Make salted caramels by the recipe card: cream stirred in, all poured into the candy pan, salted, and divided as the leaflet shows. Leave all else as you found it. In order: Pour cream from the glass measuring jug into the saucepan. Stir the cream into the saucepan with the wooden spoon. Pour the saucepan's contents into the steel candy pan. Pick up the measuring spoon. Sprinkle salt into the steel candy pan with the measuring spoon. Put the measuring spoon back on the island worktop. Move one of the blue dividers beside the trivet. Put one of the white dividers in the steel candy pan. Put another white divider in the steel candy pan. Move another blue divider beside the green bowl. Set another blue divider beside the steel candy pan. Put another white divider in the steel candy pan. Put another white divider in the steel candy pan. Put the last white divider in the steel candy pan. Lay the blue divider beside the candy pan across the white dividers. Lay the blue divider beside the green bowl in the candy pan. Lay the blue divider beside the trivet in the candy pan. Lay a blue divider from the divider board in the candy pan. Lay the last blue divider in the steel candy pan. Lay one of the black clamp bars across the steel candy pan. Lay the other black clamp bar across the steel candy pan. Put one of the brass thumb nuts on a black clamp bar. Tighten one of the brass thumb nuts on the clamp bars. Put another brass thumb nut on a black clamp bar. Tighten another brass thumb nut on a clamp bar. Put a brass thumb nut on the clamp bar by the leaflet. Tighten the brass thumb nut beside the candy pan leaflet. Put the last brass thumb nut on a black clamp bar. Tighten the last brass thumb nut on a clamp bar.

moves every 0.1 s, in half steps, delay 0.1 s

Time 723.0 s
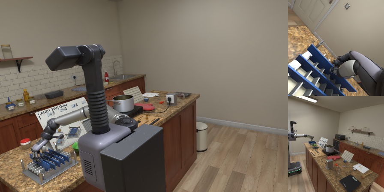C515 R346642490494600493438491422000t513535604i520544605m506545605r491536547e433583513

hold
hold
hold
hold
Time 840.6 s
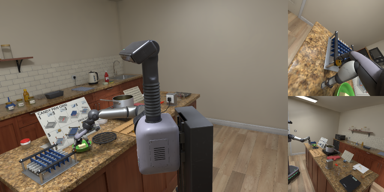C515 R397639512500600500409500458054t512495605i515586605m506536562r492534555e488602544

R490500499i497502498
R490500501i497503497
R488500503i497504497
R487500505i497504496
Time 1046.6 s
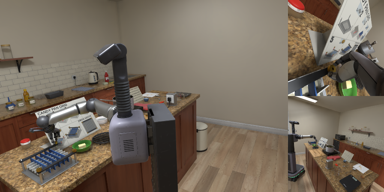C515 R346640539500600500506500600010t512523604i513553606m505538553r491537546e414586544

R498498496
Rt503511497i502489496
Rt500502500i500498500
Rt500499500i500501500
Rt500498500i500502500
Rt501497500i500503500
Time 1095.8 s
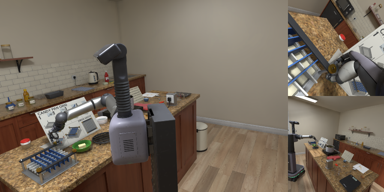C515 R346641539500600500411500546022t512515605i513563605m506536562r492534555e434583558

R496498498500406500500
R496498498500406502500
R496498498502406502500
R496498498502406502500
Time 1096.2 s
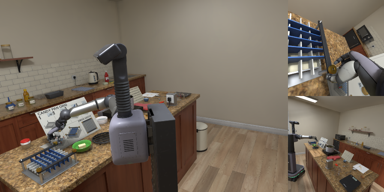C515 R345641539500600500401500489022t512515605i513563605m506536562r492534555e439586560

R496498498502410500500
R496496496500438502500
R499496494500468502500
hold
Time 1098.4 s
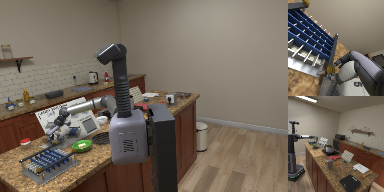C515 R344641538499600500418500443012t512518605i513549606m506536561r492534554e435585559

Rt501514497i502487495m500500497
Rt501509498i501491497m500500497r500500498
R502498496500514500500t501510498i502490496r500500498e508510505
R502498498500532500500t501509498i502491497m500500497r500500498
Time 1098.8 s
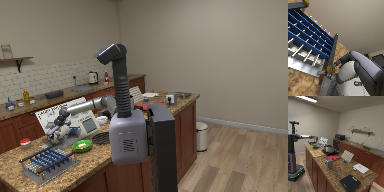C515 R344641538500600500417500444012t512518604i513549606m506536557r492534552e435585559

R502498498500548500500r500500498
R502496498500554500500t503511498i502489496m500500498r500500498
R502498498500556500500t504513497i502487495m500501498r500501498
R502498498500556500500t506515497i502485494
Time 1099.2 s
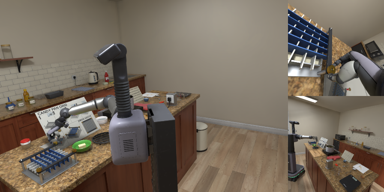C515 R344641539500600500405500469011t509519604i514549605m506536555r492534549e438586560

R502498498500556500500t508517496i502484493r500501499
R502496498500556500500t509519495i502482492m500501499r500501499
R500496498500548502500
R500496500500536502500t510519496
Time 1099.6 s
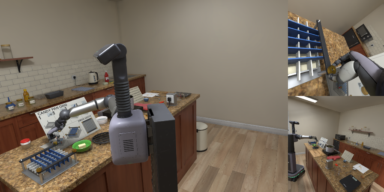C515 R344641539500600500400500503011t508520604i513548605m506538553r492535548e439586560

R502496500500526500500t511519495i503484493r500501499
R502498500502520500500
R502498498502520500500t513520495
R502498498500496500500
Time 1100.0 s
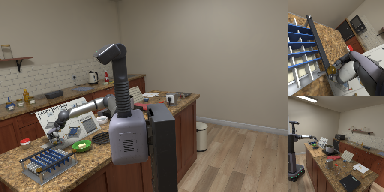C515 R344641539500600500402500519011t506519604i514548605m506538553r492536547e438585560

hold
Rt514520495i502484494
hold
hold
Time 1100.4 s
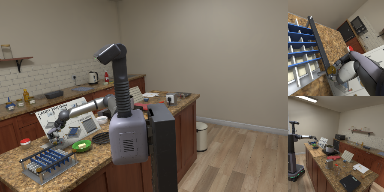C515 R344641539500600500401500515011t508519604i513548605m506538553r492536547e438585560

Rt514520494
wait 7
Rt510514497i502489496
Rt503504500i500497499
Rt500499500i499501500
Rt500498500i499502500
Rt501497500i500503500
Rt501496500i499505500
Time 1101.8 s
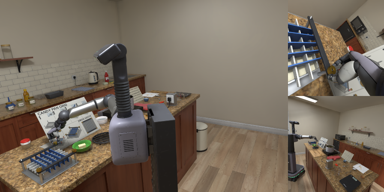C515 R344641539500600500401500515014t508517604i514550606m506538553r492536547e438585560

Rt502491500i499515499m500501503r500499504
Rt503495500i499512499m500498504
Rt503500500i500508500m500498507r500499504
Rt502503500m499499506r500499504
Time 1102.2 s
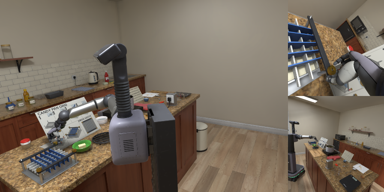C515 R344641539500600500401500515027t510511604i513562605m506538555r492535550e438585560

R500496498m499500505r500499504
R500486498t501502500r500499504
R500472498
R502452498
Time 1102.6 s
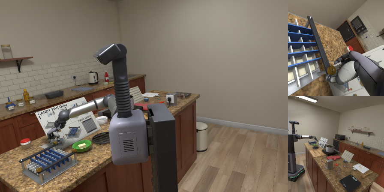C515 R344641539500600500401500515025t512513604i513565606m505536562r492534554e438585560

R504434498
R508418499
R512414501
R512440501
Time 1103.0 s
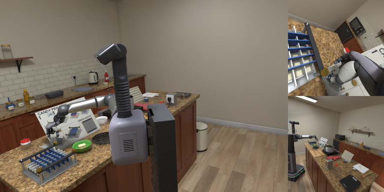C515 R345630539500600500401500516024t512514604i513565606m505536562r492534556e439584560

R506470499
hold
hold
hold
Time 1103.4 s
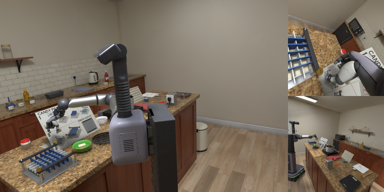C515 R346623539500600500401500515024t512514604i513565606m505536562r492534556e440583561

hold
R502498498
hold
B499498495
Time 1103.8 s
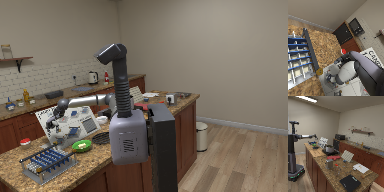C515 R346623539500600500401500515024t512514604i513565606m505536562r492534556e440583560

B496492486
B492486473
B488480461
B484474451
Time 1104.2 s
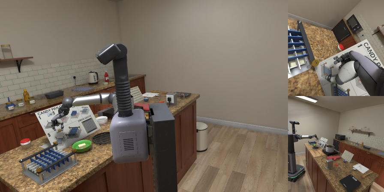C515 R352623551500600500402500521024t512514604i513565606m505536562r492534556e446583566

B481470442
B479466434
B477464428
B476462425
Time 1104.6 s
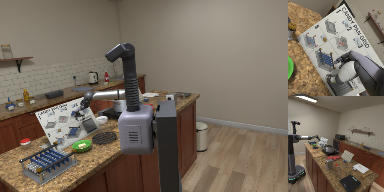C515 R380623588500600500408500539024t512514604i513565606m505536562r492534556e472583583

B475461423
B475461423
B476462425
B477465430
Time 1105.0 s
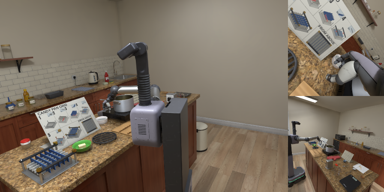C515 R423623626500600500419500559024t512514604i513565606m505536562r492534556e512583600

B479468436
B482472444
B486476454
B489481465
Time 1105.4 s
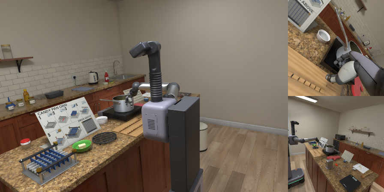C515 R463623648500600500431500573024t512514604i513565606m505536562r492534556e547583607

B493488476
B497494488
hold
hold
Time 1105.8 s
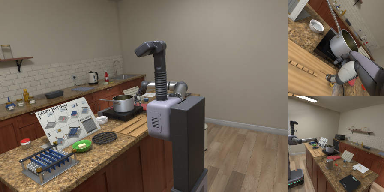C515 R477623654500600500436500577024t512514604i513565606m505536562r492534556e562583608

hold
hold
hold
hold
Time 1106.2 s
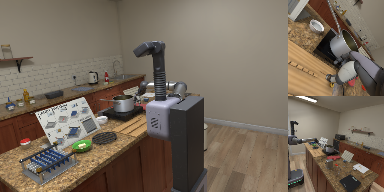C515 R477623654500600500436500577024t512514604i513565606m505536562r492534556e562583608

hold
R525520527500478500500
R550542556500456500500
R572560578500440500500
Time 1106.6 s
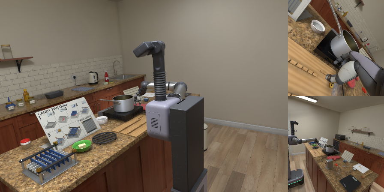C515 R479625656500600500430500572024t512514604i513565606m505536562r492534556e562583607

R576562580500438500500
R572560578502438500500
R563552571502444500500
R543536551504458500500
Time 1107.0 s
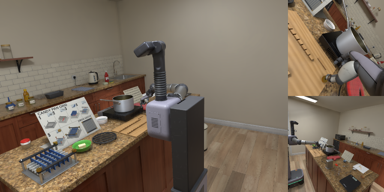C515 R492636671500600499409501541024t512514604i513565606m505536562r492534556e563587607

R523516529504476500500
R509504509
hold
R500498496500500500500
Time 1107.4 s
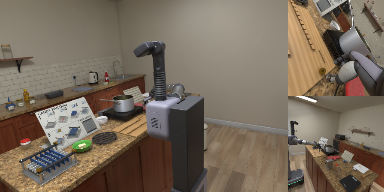C515 R497640677500600500404500527024t512514604i513565606m505536562r492534556e557586610

hold
hold
R496522502
R491546505500498500500
R487564507
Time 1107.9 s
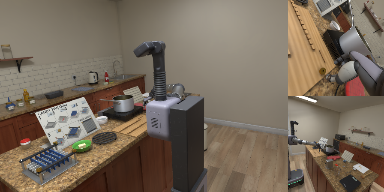C515 R497641677500600500404500527024t512514604i513565606m505536562r492534556e557586610

R487564507
R492554503
R496542500
R498532498
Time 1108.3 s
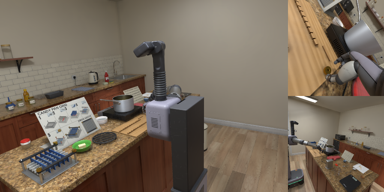C515 R495652678500600500403500526024t512514604i513565606m505536562r492534556e551589611

R498526498
R500516498
hold
hold
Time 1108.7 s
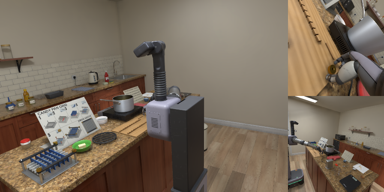C515 R494658678500600500403500526024t512514604i513565606m505536562r492534556e549591612

hold
Rt500504500i499495499
hold
Rt500504500i500495500
Rt500504500i500496500
